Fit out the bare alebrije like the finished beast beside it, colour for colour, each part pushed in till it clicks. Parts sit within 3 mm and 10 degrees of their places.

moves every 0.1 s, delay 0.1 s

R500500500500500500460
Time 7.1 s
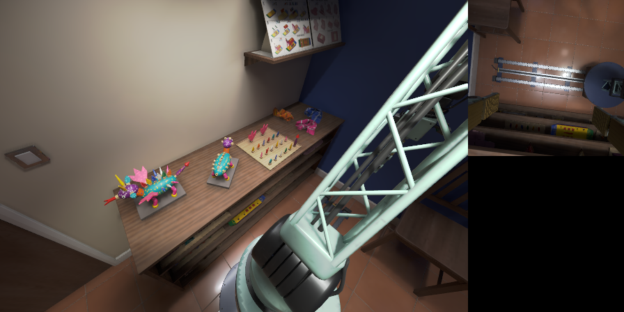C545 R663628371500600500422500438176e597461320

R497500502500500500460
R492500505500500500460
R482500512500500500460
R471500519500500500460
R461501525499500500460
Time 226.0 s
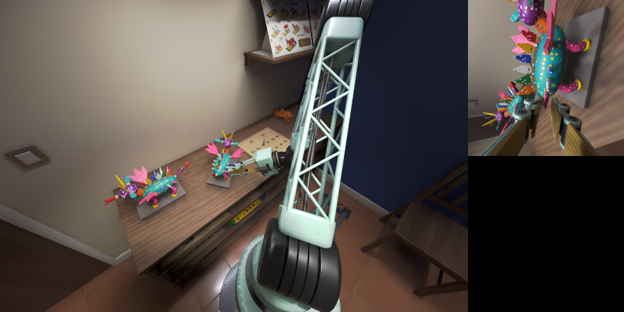C545 R501670392414549513548587487021e580511398

R541481518502508492500
R542483525503510490500
R538488530503511488500
R532493534503511486500
R526498536503512485500
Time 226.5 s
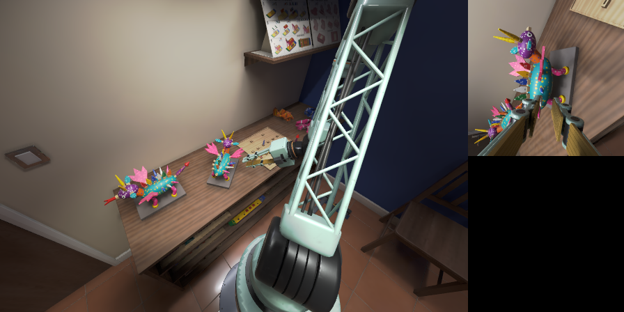C545 R522660402424560527557580482026e586492379

R522501537503513484500
R519504536503513484500
R515504536502513483500
R514505537501513483500
R512506539500513483500
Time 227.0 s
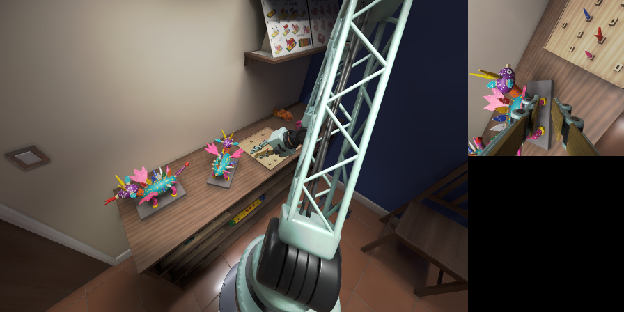C545 R534661420449575542571565472026e572481372

R513509543498513484500
R513510546496513484500
R514510549495513484500
R515510551494512485500
R515511552493511486500
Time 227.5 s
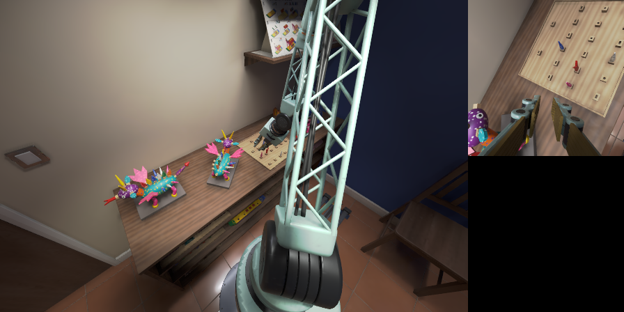C545 R542666443479587545577543453026e553479375

R516511552493510487500
R515511552493509488500
R516511552493508489500
R518510555493509489500
R520509556493510489500
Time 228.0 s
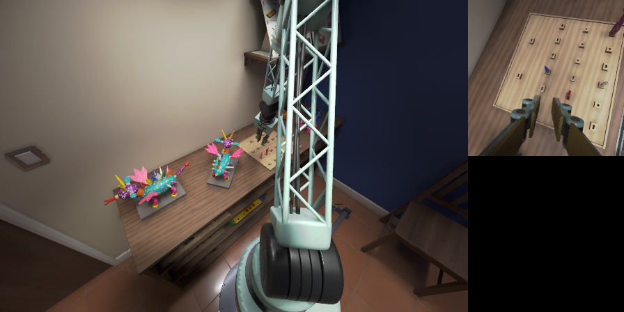C545 R549675467504594533575519436026e542489388

R517514545493510491500
R511517533493509493500
R507514519496506496500
R503512510
hold
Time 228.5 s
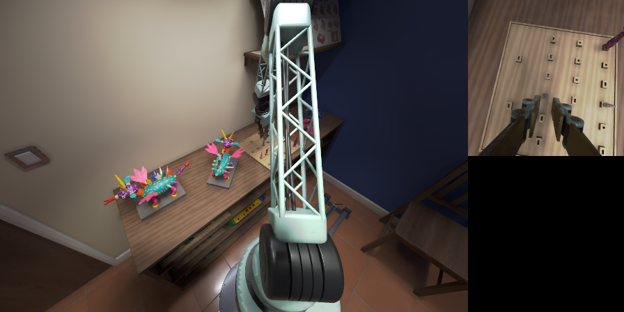C545 R557682487518597516565500424026e538506402

R500502501
R499500501501500499500
hold
hold
R501504500
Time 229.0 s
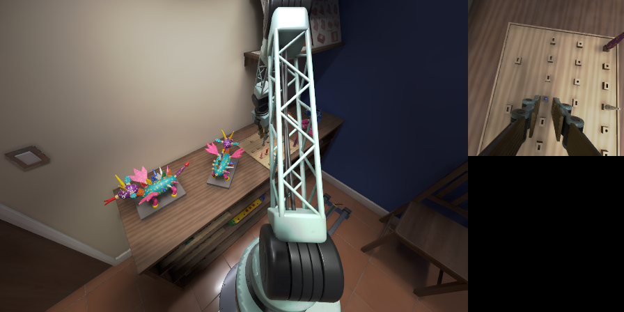C545 R557684488520597517565500424026e538507403

R502509501
R503517503
R504522504
R505524504
R504521504
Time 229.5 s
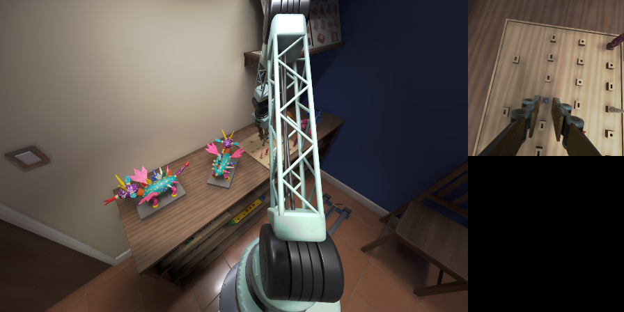C545 R558690489520597517565500424026e539512406

R503514503
R502509502
R501504501
hold
hold
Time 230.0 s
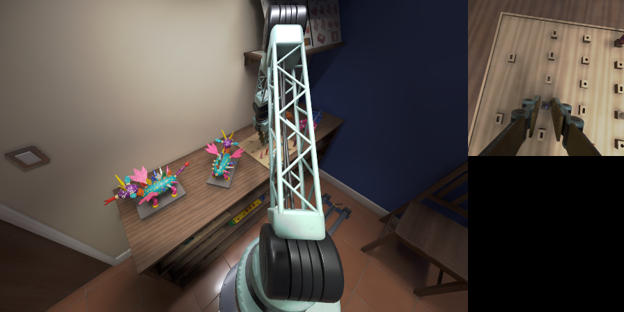C545 R560697490520597517565500424026e540518410

R500500499500500500474
hold
R500500500
hold
hold
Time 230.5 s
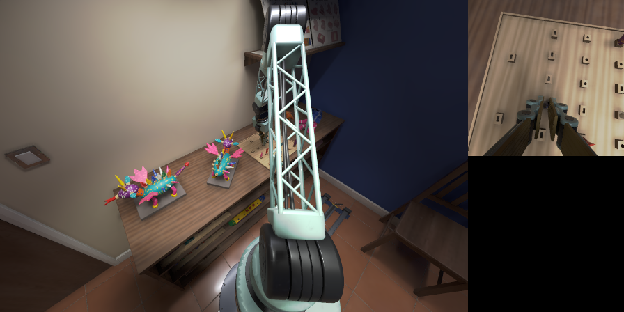C545 R560697490520597517565500424011e540518410

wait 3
R500495500
R500489500
R498482498499500500500
R496477494498499499500
R490472484496498497500
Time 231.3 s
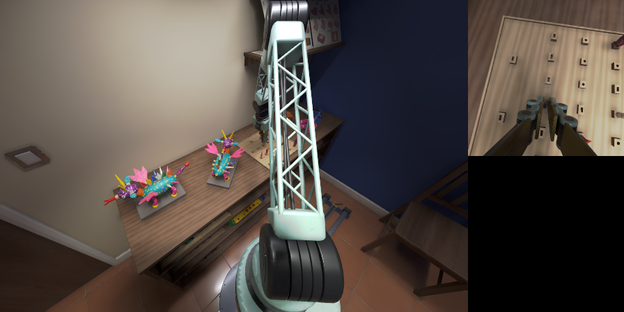C545 R559693490520597517565500424010e539514408

R484468475495497495500
R478466468493497493500
R474466463492497493500
R473468461492497493500
R473469460492497493500
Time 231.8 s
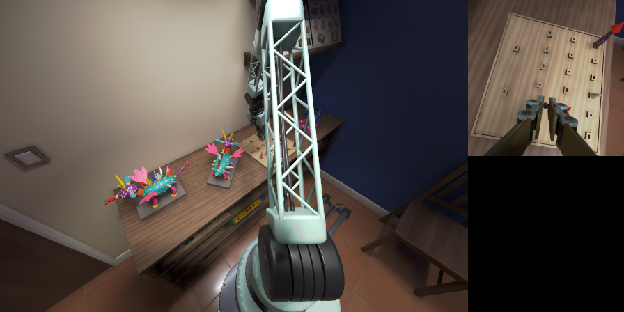C545 R550676476527596511569489428010e530500397

R473470460492497493500
R472470460492497492500
R472471459492498492500
R471472459493498492500
R470473460493498492500
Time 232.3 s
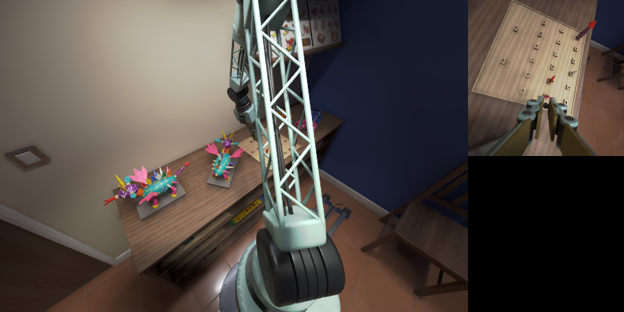C545 R536660455539592504571473435010e515486384

R469473460493497491500
R466476462494497491500
R462479464494497490500
R456483469494497489500
R451487475495497489500
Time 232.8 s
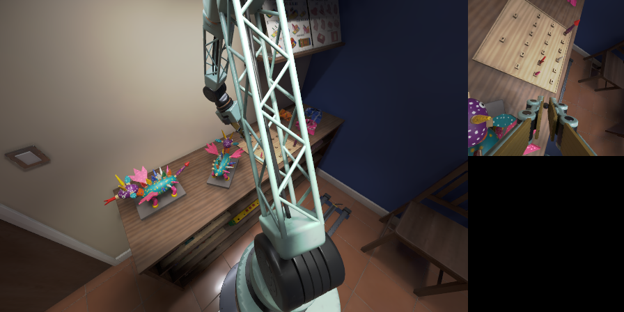C545 R518646435552585501570458442010e498478370

R448490479496497489500
R447493482496496489500
R445497484496496489500
R445501485497497488500
R446509486497497488500
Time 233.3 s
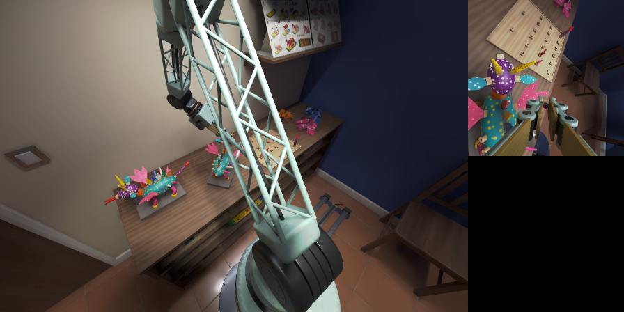C545 R492641424568573501564441451010e473484364

R447519487497496488500
R453530489497496487500
R459537491498496487500
R467543495498496488500
R474545499498496489500
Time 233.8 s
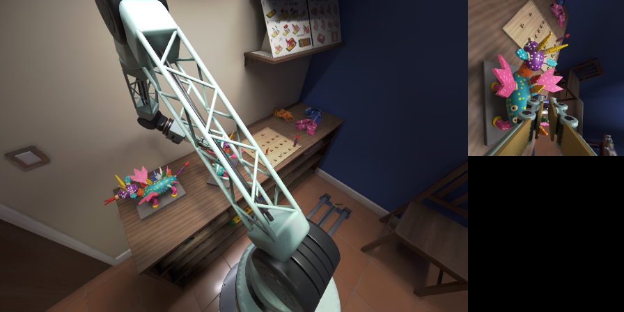C545 R466652417583556502552426457010e443507367

R483541505499496490500
R491534509500496492500
R499523507500497495500
R503513503
R503505501
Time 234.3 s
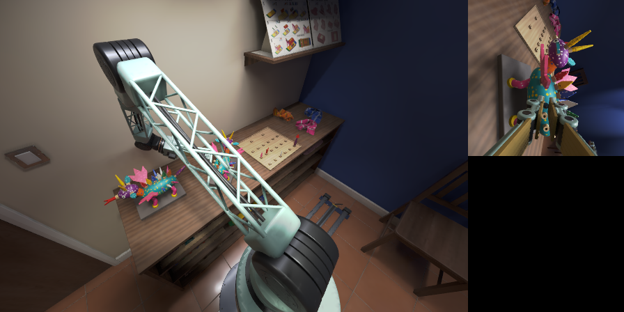C545 R458670419591541505540416462010e426535372

hold
hold
hold
R501501500
R502501499
